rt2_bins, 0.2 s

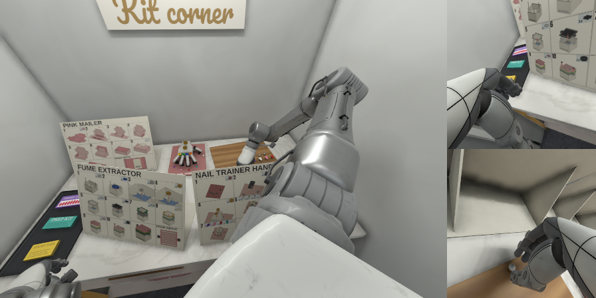R 314 -535 49, 0 0 -100, 0 100 0, 23, tips 15 31 134, 25 70 135, 7 70 135, -11 44 71. L 468 134 133, 0 0 -100, -100 0 0, 104, tips 9 10 133, 25 -112 135, 6 -113 135, -11 -113 131. Base. Head -53 41. Camera 104 -70 660, 45 -60 -66, -80 -61 0

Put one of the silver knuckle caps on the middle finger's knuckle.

0 127 128 117 128 128 128 197 128 128 128 128 128 128 128 128 128 128 128 128 128 128 128 128 128 128 0 128 128 128 128 128 128 128 128 128 128 128 128 128 128 128 128 128
